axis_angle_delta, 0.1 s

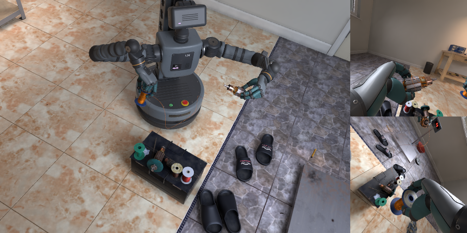R 356 -265 586, 17 -26 -95, 63 77 -10, 27, tips 16 24 123, 24 70 125, 6 64 125, -10 43 55, -22 42 50. L 486 153 637, -2 -88 -47, -91 20 -35, 34, tips 10 -20 124, 23 -70 125, 6 -69 125, -10 -43 56, -22 -42 51. Camera 1254 -508 1595, -57 26 -78, 29 95 11

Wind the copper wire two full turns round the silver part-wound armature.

right position: 0.0 0.0 0.0; gripper: 1.2; thumb: 0.1 2.5 -0.7; index: -0.2 -1.5 -0.4; middle: -0.1 -1.2 -0.5; ring: 0.0 0.0 0.0; little: 0.0 0.0 0.0
left position: 0.0 0.0 0.1; rotation: -0.96 -0.02 0.29 0.2; gripper: 1.9; thumb: 0.7 -3.7 -1.2; index: -0.2 1.6 -0.5; middle: -0.1 1.5 -0.7; ring: 0.0 0.1 0.0; little: 0.1 0.1 0.1
